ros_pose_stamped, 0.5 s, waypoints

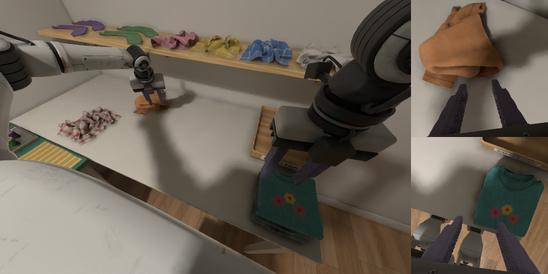R 335 -69 992, 0 0 -100, 20 -98 0, 61. L 583 505 867, 30 25 -92, 62 -79 -1, 44. Base. Head 24 49. Camera 141 31 1281, 60 26 -76, 41 -91 0
right_pose: {position: {x: 0.3355, y: -0.0694, z: 0.9919}, orientation: {x: 0.995, y: 0.100, z: 0.001, w: 0.002}}
right_gripper: {position: 0.0607}
left_pose: {position: {x: 0.5831, y: 0.5049, z: 0.8669}, orientation: {x: -0.927, y: -0.317, z: -0.188, w: 0.072}}
left_gripper: {position: 0.0441}
base: {forward: 0.0000, left: 0.0000, turn_left: 0.000}
head: {pan: 0.418, tilt: 0.860}

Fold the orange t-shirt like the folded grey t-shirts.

right_pose: {position: {x: 0.3354, y: -0.0694, z: 0.9919}, orientation: {x: 0.995, y: 0.100, z: 0.000, w: 0.001}}
left_pose: {position: {x: 0.6298, y: 0.5105, z: 0.8192}, orientation: {x: -0.908, y: -0.342, z: -0.225, w: 0.087}}
left_gripper: {position: 0.0272}
